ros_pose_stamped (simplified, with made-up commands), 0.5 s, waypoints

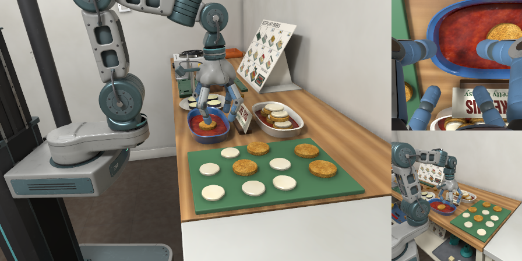R 479 64 84, 0 1 -100, 56 83 0, 72, tips 0 -46 158, 45 0 157, 0 45 157, -45 0 158. Base. Camera 497 -712 390, -10 90 -42, 99 7 -8
pose: {position: {x: 0.4792, y: 0.0635, z: 0.0841}, orientation: {x: -0.296, y: -0.955, z: -0.003, w: 0.002}}
gripper: {position: 0.0721}
thumb: {thumb_x: 0.0000, thumb_y: -0.0456, thumb_z: 0.1575}
index: {index_x: 0.0455, index_y: 0.0000, index_z: 0.1574}
middle: {middle_x: 0.0000, middle_y: 0.0454, middle_z: 0.1573}
ring: {ring_x: -0.0455, ring_y: 0.0000, ring_z: 0.1575}
base: {forward: 0.0000, left: 0.0000, turn_left: 0.000}

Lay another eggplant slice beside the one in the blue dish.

pose: {position: {x: 0.5787, y: -0.0361, z: 0.0649}, orientation: {x: -0.296, y: -0.955, z: -0.001, w: 0.000}}
gripper: {position: 0.0722}
thumb: {thumb_x: 0.0000, thumb_y: -0.0457, thumb_z: 0.1575}
index: {index_x: 0.0456, index_y: 0.0000, index_z: 0.1573}
middle: {middle_x: 0.0000, middle_y: 0.0455, middle_z: 0.1573}
ring: {ring_x: -0.0459, ring_y: 0.0000, ring_z: 0.1575}
